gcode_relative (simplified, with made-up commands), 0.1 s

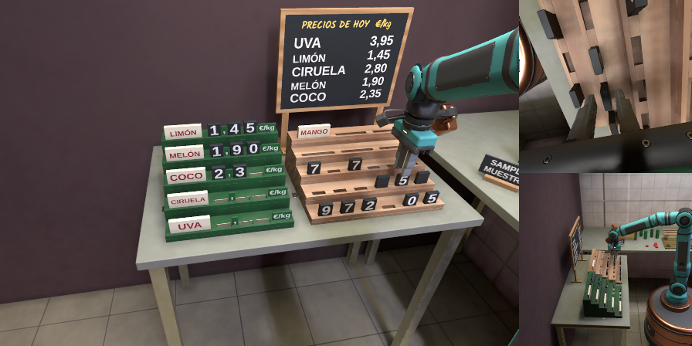R 620 94 55, 0 1 -100, 91 42 0, 26. Camera -169 280 526, 80 20 -57, 25 -97 2

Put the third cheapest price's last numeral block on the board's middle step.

G91 G1 X0.2 Y0.0 Z-8.1
